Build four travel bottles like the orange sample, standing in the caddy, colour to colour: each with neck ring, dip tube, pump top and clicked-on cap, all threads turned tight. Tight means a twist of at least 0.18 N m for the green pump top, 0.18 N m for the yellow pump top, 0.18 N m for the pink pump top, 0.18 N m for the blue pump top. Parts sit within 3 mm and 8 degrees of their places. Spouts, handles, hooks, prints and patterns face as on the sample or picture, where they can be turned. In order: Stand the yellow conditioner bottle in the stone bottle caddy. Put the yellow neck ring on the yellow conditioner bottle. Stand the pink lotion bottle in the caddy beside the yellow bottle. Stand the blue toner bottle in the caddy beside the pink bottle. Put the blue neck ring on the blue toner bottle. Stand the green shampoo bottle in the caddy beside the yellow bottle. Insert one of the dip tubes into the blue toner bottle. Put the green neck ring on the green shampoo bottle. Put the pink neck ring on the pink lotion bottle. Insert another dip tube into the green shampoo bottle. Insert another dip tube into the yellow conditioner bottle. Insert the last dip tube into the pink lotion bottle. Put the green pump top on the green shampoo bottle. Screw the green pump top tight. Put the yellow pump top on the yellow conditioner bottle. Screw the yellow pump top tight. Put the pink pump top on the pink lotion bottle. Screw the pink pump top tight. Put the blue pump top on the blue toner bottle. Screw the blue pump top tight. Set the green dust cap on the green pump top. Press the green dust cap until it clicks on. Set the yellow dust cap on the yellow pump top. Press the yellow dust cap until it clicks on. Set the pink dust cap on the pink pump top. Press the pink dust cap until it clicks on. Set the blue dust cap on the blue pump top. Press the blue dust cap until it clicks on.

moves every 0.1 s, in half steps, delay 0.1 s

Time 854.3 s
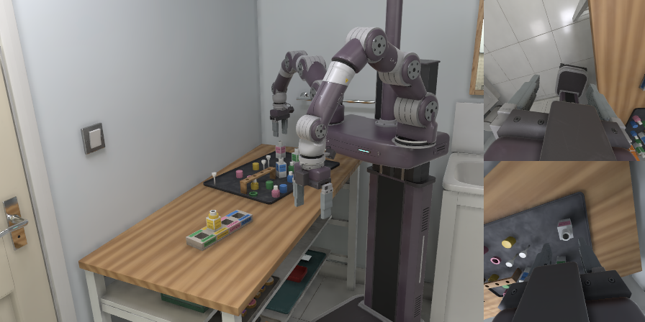C518 R542656793500600499573501568054e558558739 L543635532500600500442500581094e583528557

hold
hold
hold
hold
hold
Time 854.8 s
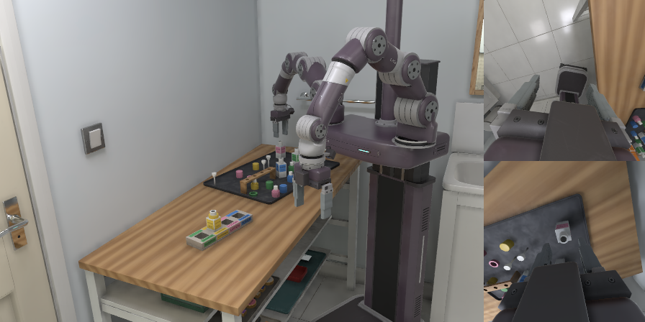C518 R543657794499600500574500568054e558559739 L542635531500600500442500581094e583528557

R501498497
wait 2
R499508498
R499520498
R499534496
R499544496
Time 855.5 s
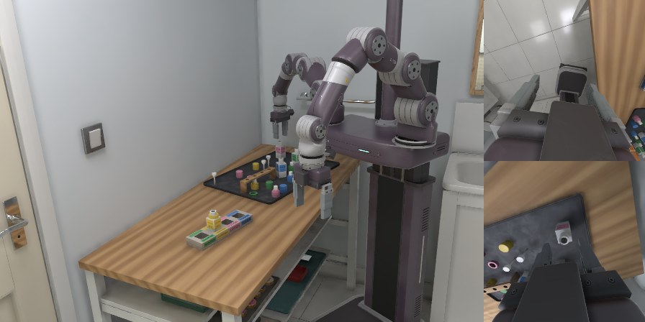C518 R542659794499600500574500568054e558561739 L542635531500600500442500581094e583528557

R499548498
R500546500
R501536497
R501526497
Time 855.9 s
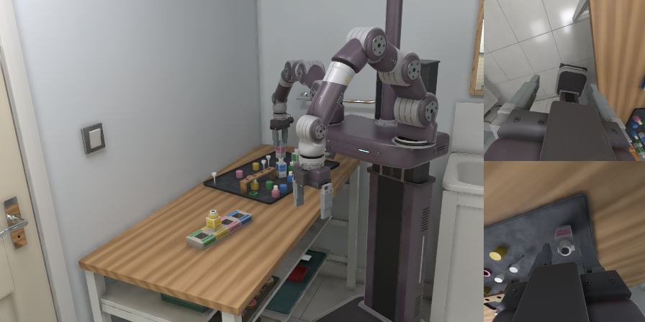C518 R542670794500600500574500568054e557570741 L542635531500600500442500581094e583528557

R502516499
R502506499
hold
R501498497500500500478
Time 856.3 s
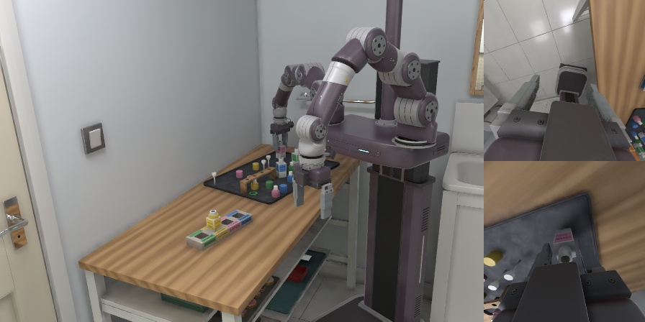C518 R542673794499600500574500568054e557572741 L542635531500600500442500581094e583528557

hold
R500500500
hold
R502500499500500500495
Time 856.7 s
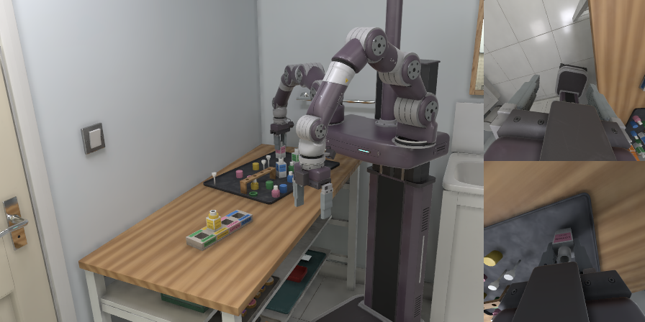C518 R542673794500600500574500568036e557572741 L542635531500600500442500581094e583528557

hold
hold
R501484497
R500468494
R496448480500496500500
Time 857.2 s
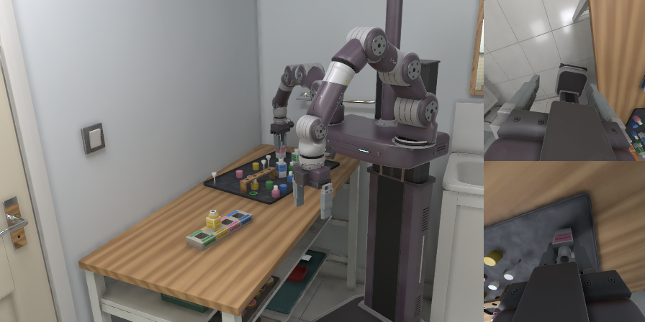C518 R542671794500600500574500568036e557569741 L542635532500600500442500581094e583528557

R489438459500490500500
R477436430500482500500
R468442401497476499500
R464452383497470499500
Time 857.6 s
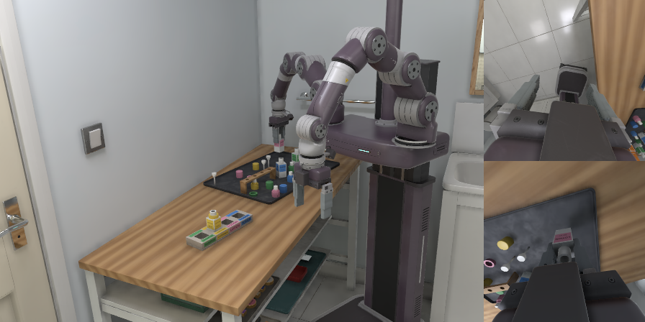C518 R539661786499600501569500573036e555556736 L543635532500600500442500581094e583528557

R462462378498468501500
R459472376498468501500
R459478376497468499500
R459482376497468499500
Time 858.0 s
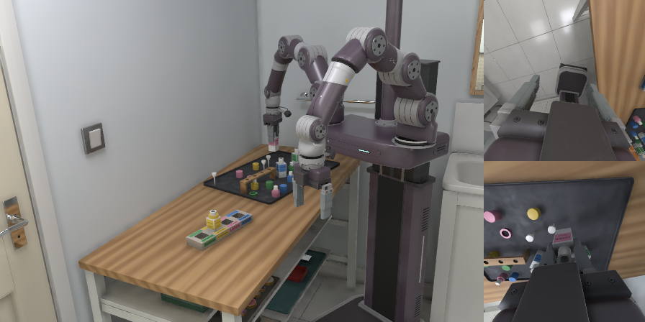C518 R530652758500600501548499588036e548536719 L542635531500600500442500581094e583528558

R459484376498468501500
R461488376498468501500
R461490376496468501500
R461492374496468501500
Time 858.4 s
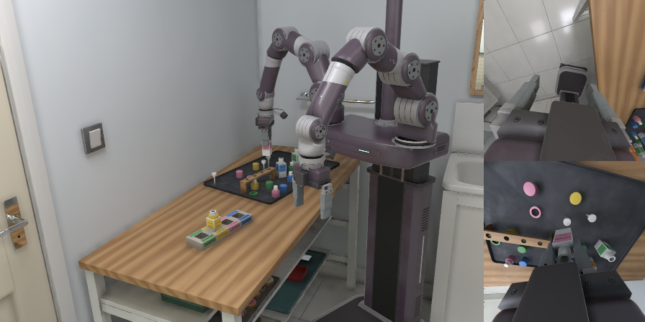C518 R521649732500600501527499596036e542529705 L542635531500600500442500581094e583528558

R461494374498468501500
R461496374498468501500
R459498375498468501500e465490432
R461500374496466499500e462494430
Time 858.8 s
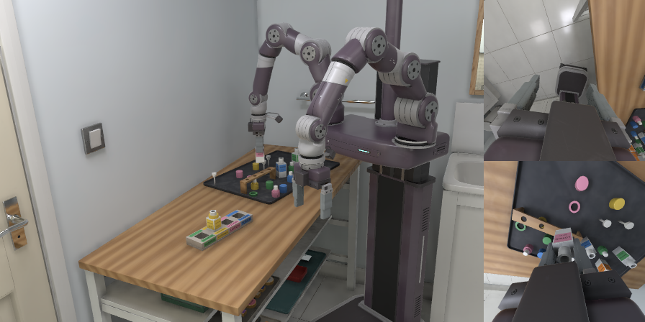C518 R513648710500600501507499600036e536527694 L542635531500600500442500581094e583528558

R461500376496466499500
R461502376497468499500
R461502374497468497500
R461502374496468495500
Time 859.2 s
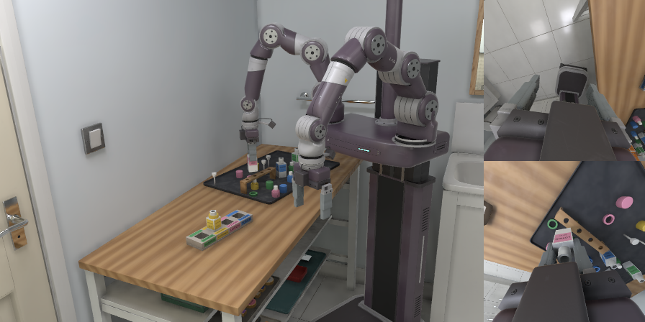C518 R504649684501600501483499599036e529526678 L542635531500600500442500581094e582527557

R463504375496468495500
R463508375498468494500
R463510375498468494500
R463510375496468495500
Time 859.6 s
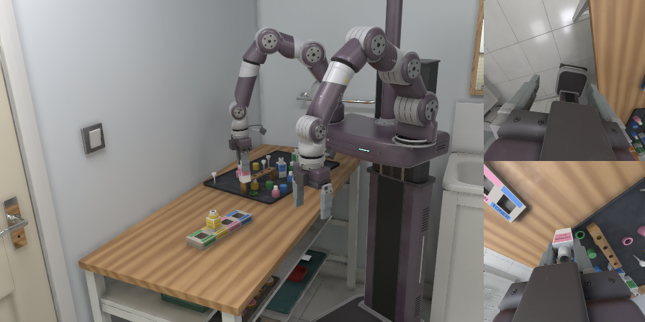C518 R496650658506600502460501592036e523530661 L542635531500600500442500581094e583527557

R461512376496468495500
R461514376496468495500
R465518379494468496500
R468520390494472496500
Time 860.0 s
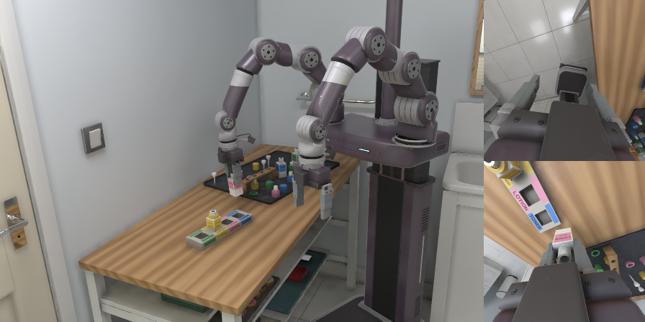C518 R487653632510599503440503580036e518538645 L542635531500600500442500581094e583527557

R471522404495476497500
R478524425496480499500
R484524444496486499500
R491522467496490501500
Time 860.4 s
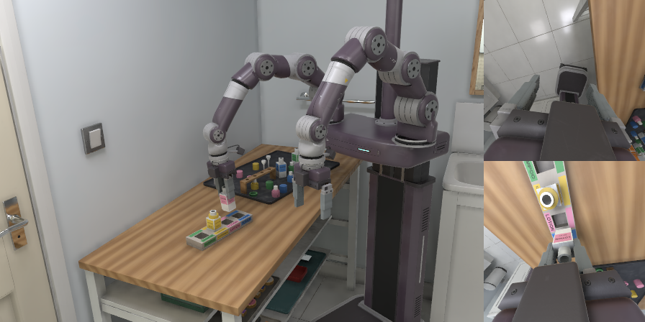C518 R481658612512599503427507568036e515549633 L542635531500600500442500581094e583527557

R495516485
hold
R501500497
hold
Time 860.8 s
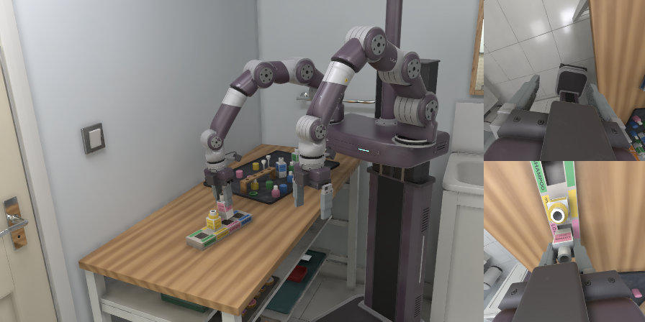C518 R479662608512599502424508565036e514554631 L542635531500600500442500581094e583527557

hold
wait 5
R503498503
hold
hold
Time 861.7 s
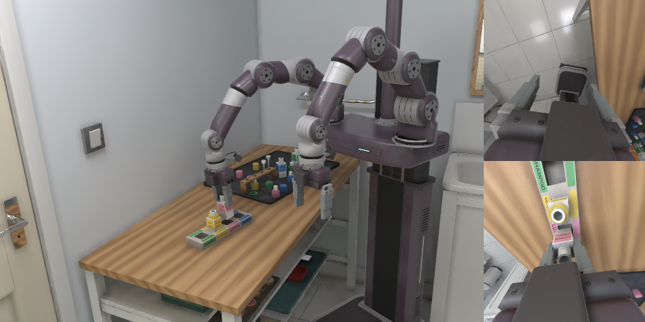C518 R479662608512599502424508565036e514554631 L542635531500600500442500581094e583527557

R501498502
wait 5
R503506501497500499500
R503514501
R503518501498502501500
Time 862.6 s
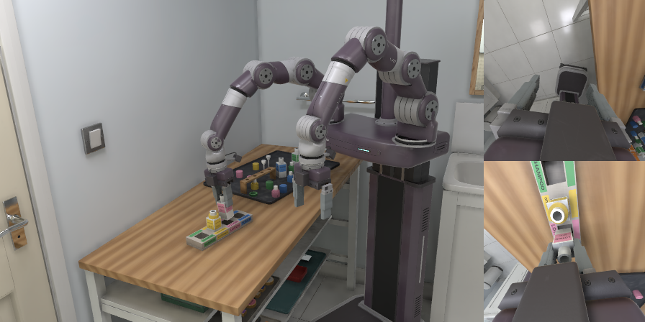C518 R479663608512599501424509564036e514554631 L542635531500600500442500581094e583527557

R503514501
R503510501
R501506502
R496504501
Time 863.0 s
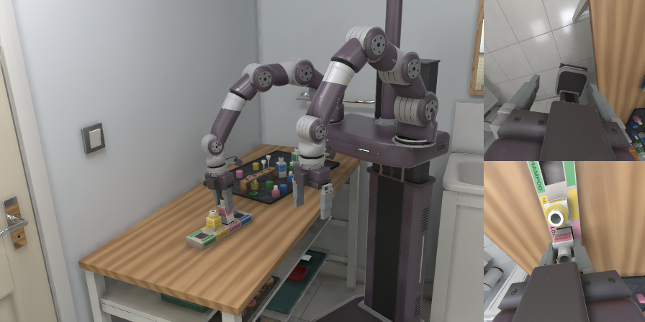C518 R479666608512599500425509565036e513556631 L542635531500600500442500581094e583527557

R494502500
R496502499
R498504501
R500508500
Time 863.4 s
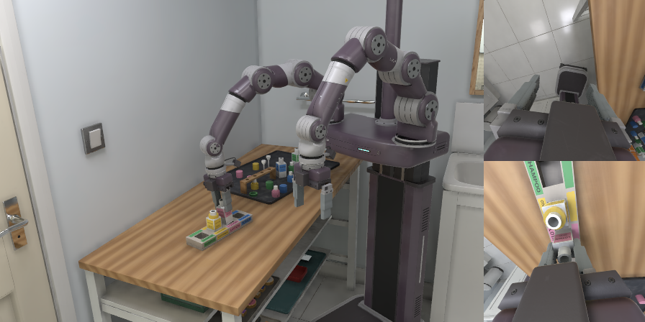C518 R478667608512599500425509565036e512558631 L542635531500600500442500581094e583527557

R503508501
hold
R500500500
hold
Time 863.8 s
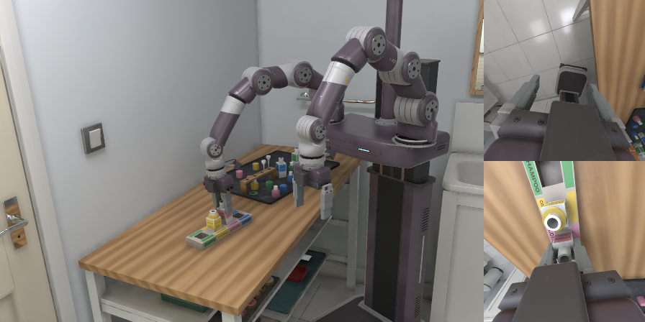C518 R478669608512599500425509565036e512559631 L542635531500600500442500581094e583527557

hold
R504504499501500508500
R508510499503500516500
R508512499499498517500
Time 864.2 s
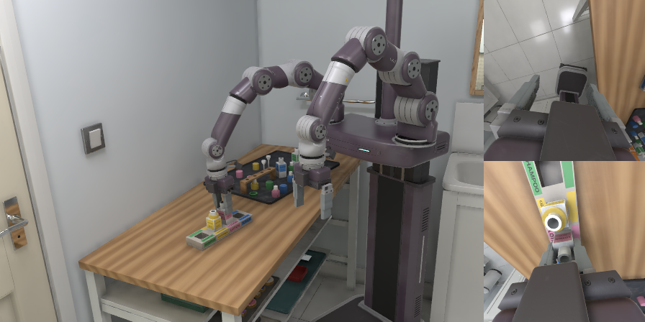C518 R479670608508600501424506565036e512559630 L542635531500600500442500581094e583527557

R509510501496498512500
R505508503496500508500
R503504503499500503510
R505502503500500500508
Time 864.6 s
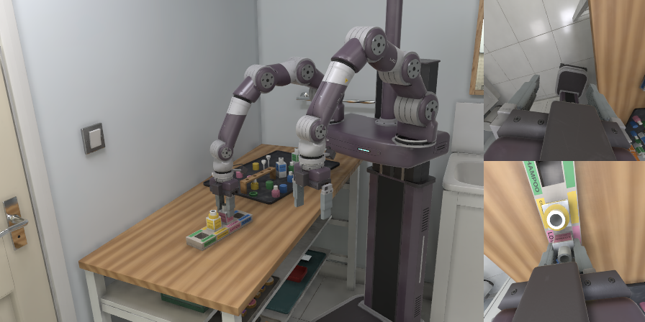C518 R480672608500600499424501565036e515557629 L542635531500600500442500581094e583527557

hold
R503498501
hold
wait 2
R503484501
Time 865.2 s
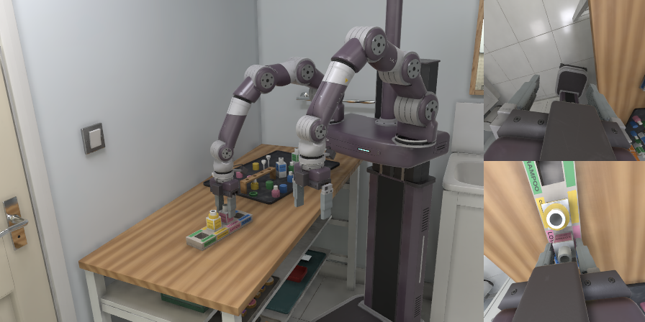C518 R480672608500600499424501565044e515558629 L542635531500600500442500581094e583527557

R503466501
R504446505
R509434514501502502500
R524440549501508502500
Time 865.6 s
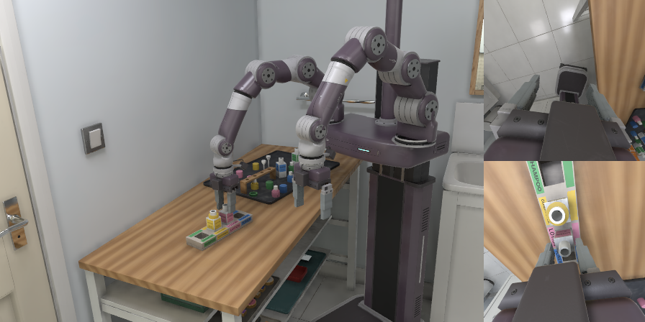C518 R480666609500600499424501565044e516552630 L542635531500600500442500581094e583527557

R541454586500512500510
R549468606502514499500
R553476611502516499500
R553482611502516499500
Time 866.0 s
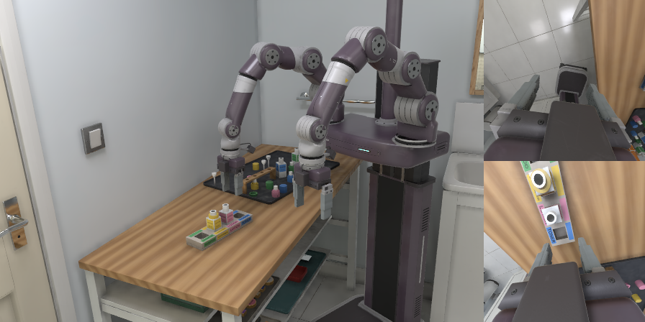C518 R487656624499600499429500570054e521538640 L542635531500600500442500581094e583527557

R553486611502516499500
R554488613501516497500
R554490613501516497500
R554492613502516499500
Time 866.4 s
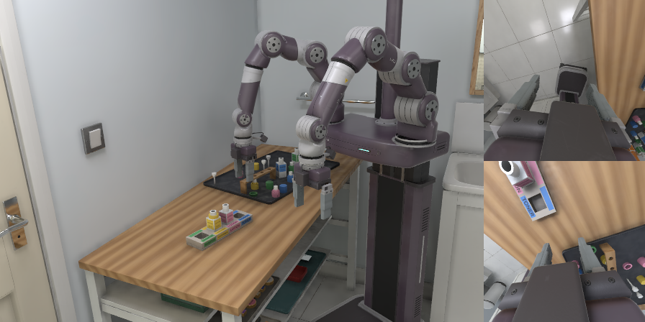C518 R500652650500600499439501579054e526529658 L542635531500600500442500581094e583527557

R554492613504516499500
R554494613504516499500
R556496612502516499500
R556496614502516499500
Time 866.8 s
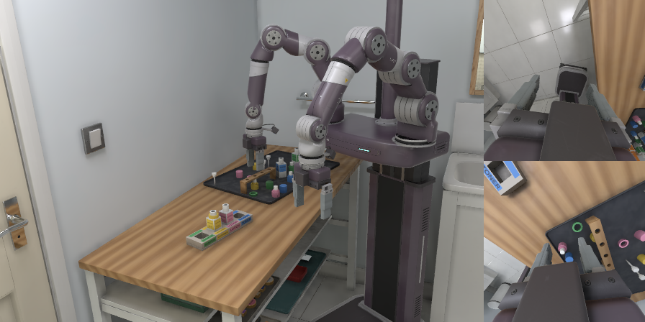C518 R510651670500600500447500585054e529526669 L542635531500600500442500581094e583527557

R554498615502516499500
R554500615502516499500
R556502614502516499500
R556504614504516499500
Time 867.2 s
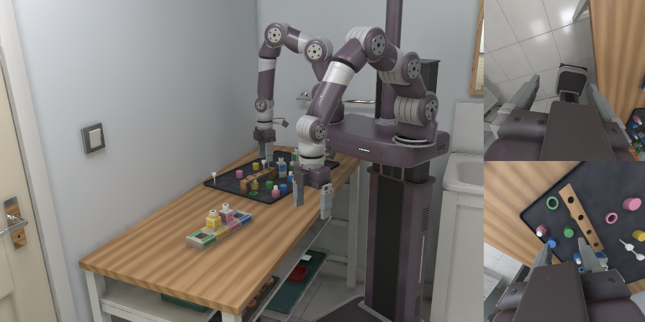C518 R521651693499600499457501590054e536525687 L542635531500600500442500581094e582527557

R556506612504516499500
R551508603502516499500
R546512590502512499500
R538514572502510499500
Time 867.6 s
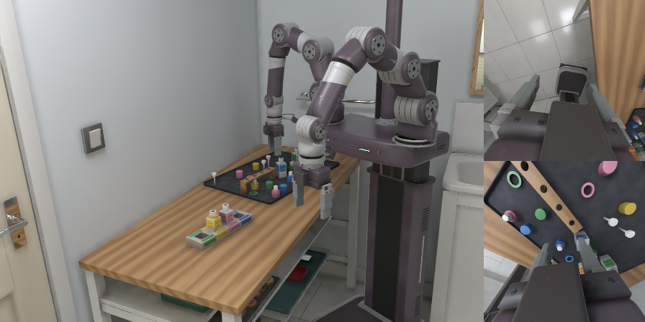C518 R531652716499600499468501595054e544527703 L542635531500600500442500581094e582527557

R528516554504508499500
R518516534
R509514516502502499500
R504508505
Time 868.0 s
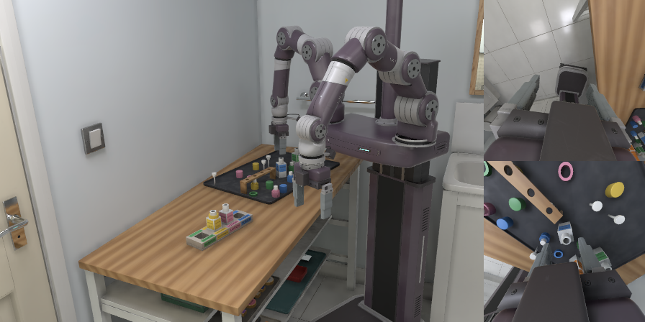C518 R537656727499600500473500596054e548531711 L542635531500600500442500581094e582527557

hold
hold
hold
hold
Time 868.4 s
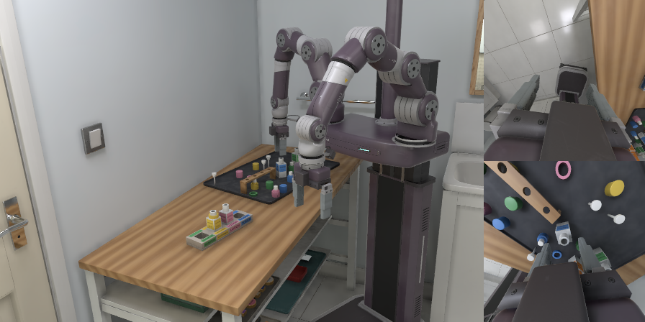C518 R537657728500600500474500596054e548532712 L542635531500600500442500581094e582527557

R504512501500496500500
R504530499500494500500
R504548499500494500500
R502558499
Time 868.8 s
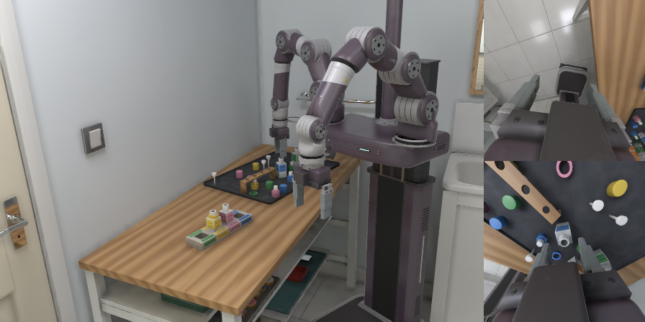C518 R538660728500600500471500596054e547535713 L542635531500600500442500581094e582527557

R502554499
R502540499
R504522499e499524503
R502510499e504514492 Le505504503
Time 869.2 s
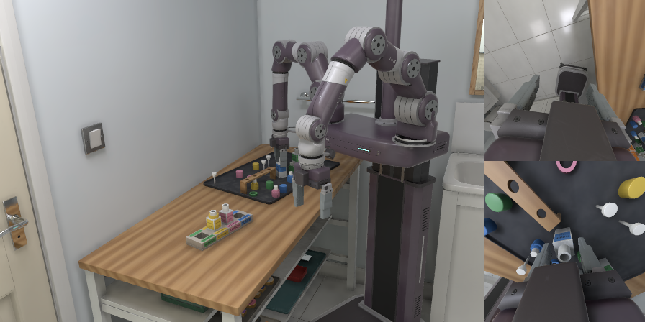C518 R538672728500600500470500595054e544545718 L542635531500600500442500581094e582527557

R502502499
hold
hold
R502498499500500500479
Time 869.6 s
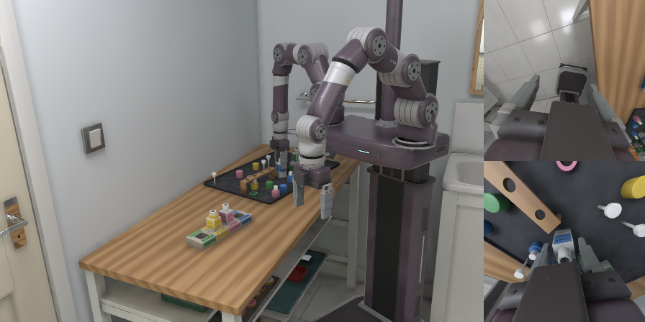C518 R538673728500600500470500595054e545547717 L542635531500600500442500581094e583528558

hold
R502500499
R502500499500500500495
hold
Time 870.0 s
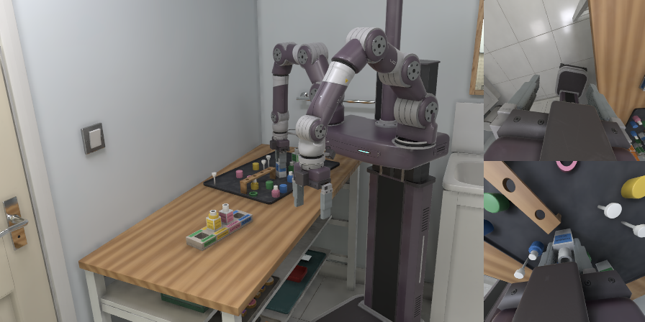C518 R538673728500600500470500595036e545547717 L542635531500600500442500581094e583528558

hold
hold
hold
R502484499
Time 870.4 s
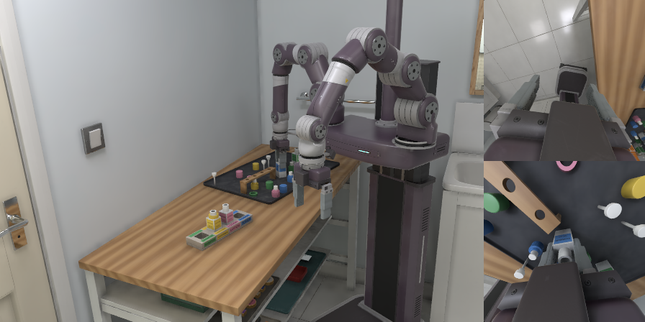C518 R538673728500600500470500595036e545547717 L542635531500600500442500581094e583528558

R504468499
R504444499
R499428492500498500500
R485422461500494500500
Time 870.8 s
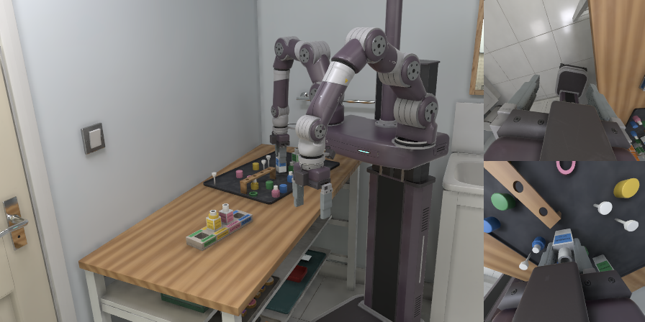C518 R538665728500600500470500595036e547541715 L542635531500600500442500581094e583528558

R470428428500490500500
R457448402498486501500
R451468390498484501500
R449480384498482501500
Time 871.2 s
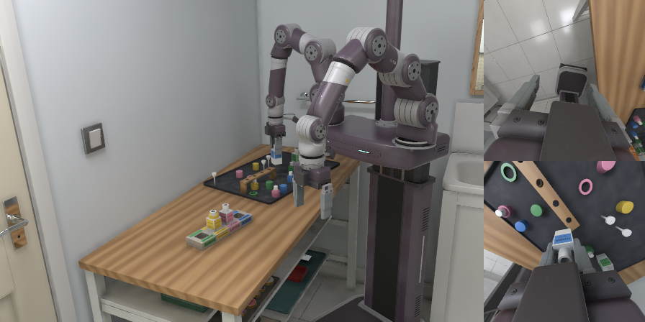C518 R531652712500600501463499593036e545528700 L542635531500600500442500581094e583528558

R449488382496482501500
R450494380496482501500
R451496381496482501500
R451498381496482501500
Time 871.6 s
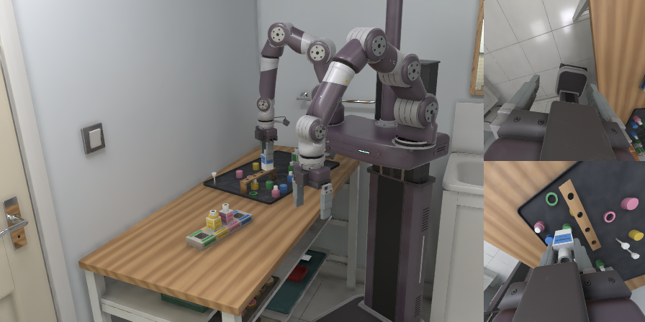C518 R519650688500600501451499587036e538525683 L542635531500600500442500581094e583528558

R450502380497484499500
R450504380497484497500
R453506381496482495500
R453510383498482494500
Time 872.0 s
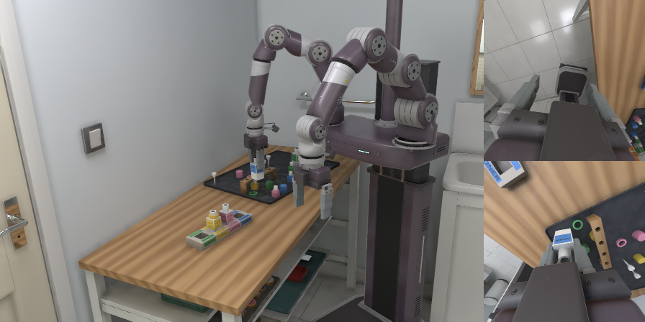C518 R508651664502600501441500580036e531526666 L542635531500600500442500581094e583528558

R453512383499482492500
R453514383499484492500
R454518387497484490500
R460522397496484493500
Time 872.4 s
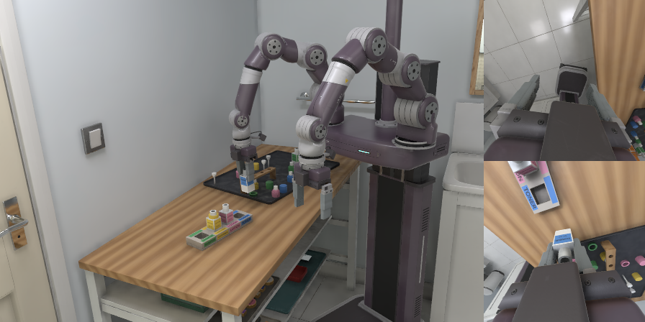C518 R497654637509600503430504571036e523535647 L542635531500600500442500581094e583528558

R464522411494486496500
R473524429495490497500
R479524448495494497500
R488520468496496499500
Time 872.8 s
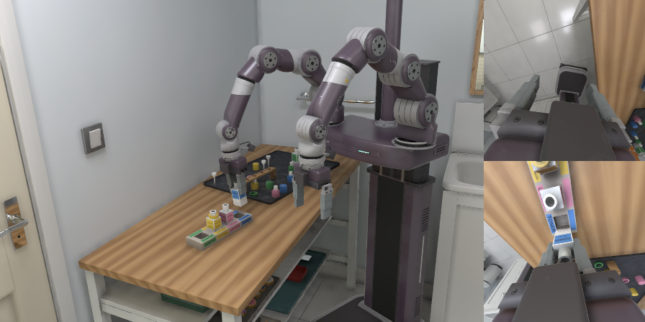C518 R491659623512599502425508566036e519542640 L542635531500600500442500581094e583528558

R495514485
R500508494
hold
hold
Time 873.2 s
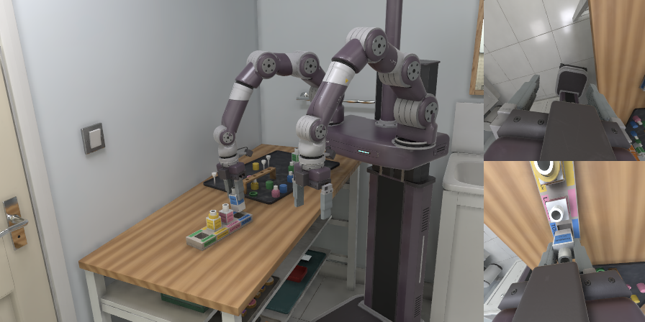C518 R489662620512599501425509565036e517547637 L542635531500600500442500581094e583528558

hold
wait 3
R502508499
R502516499501498502500
R502518499
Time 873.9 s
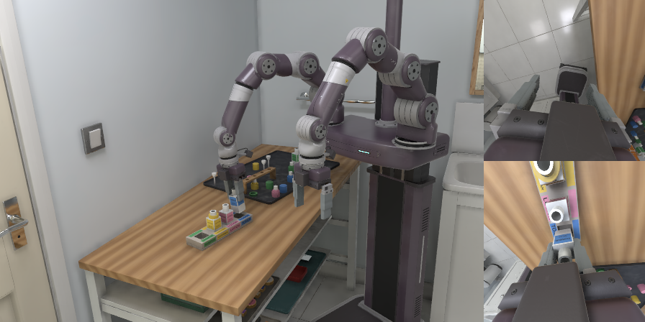C518 R489663620512599501424509565036e517547637 L542635531500600500442500581094e583528558

R503516501
R503514501
R500508500
R496502499
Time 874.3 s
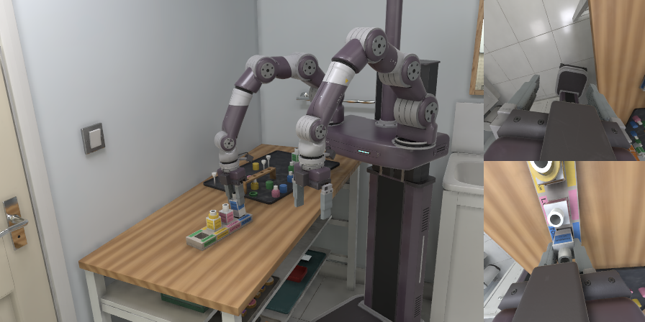C518 R489667620512599501424508564036e516551636 L542635531500600500442500581094e583528558

R494500500
R496502501
R500506500
R502508499
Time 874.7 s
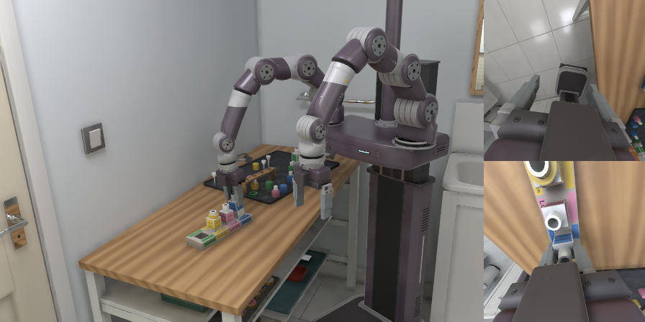C518 R488668620512599501424508564036e515552636 L542635531500600500442500581094e583528558

R502508499
hold
hold
hold
R504504501503500510500
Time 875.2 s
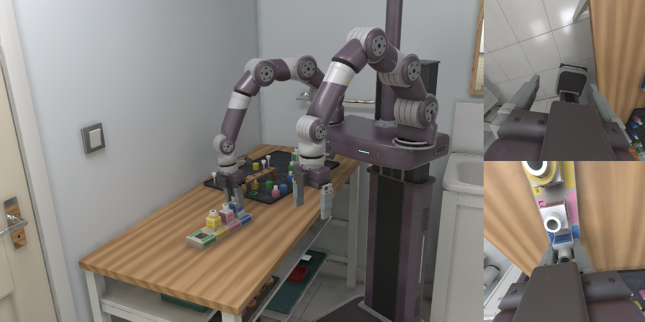C518 R488669620512599501424508564036e515553636 L542635531500600500442500581094e583528558

R508510499503500516500
R508512499499500515500
R509510501496500512500
R505506503496500508500
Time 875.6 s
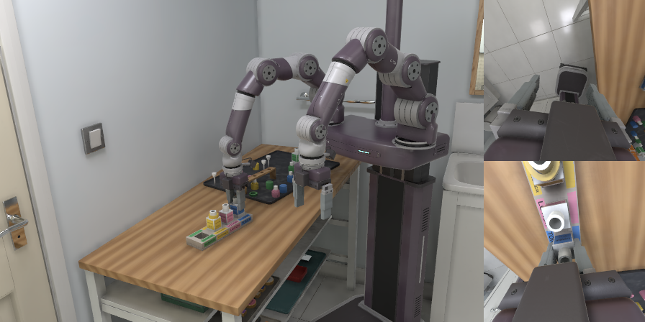C518 R490672620502600502424501565036e517552634 L542635531500600500442500581094e583528558

R505504503499500504510
R503502501499500503508
hold
hold
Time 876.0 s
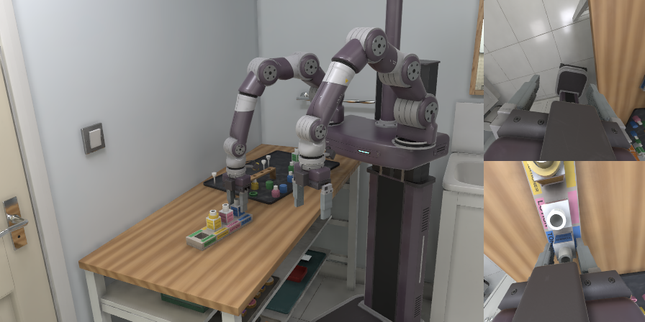C518 R490673620499600500424499564044e518552634 L542635531500600500442500581094e583528558

hold
hold
R503484501
R503466501
R503444503
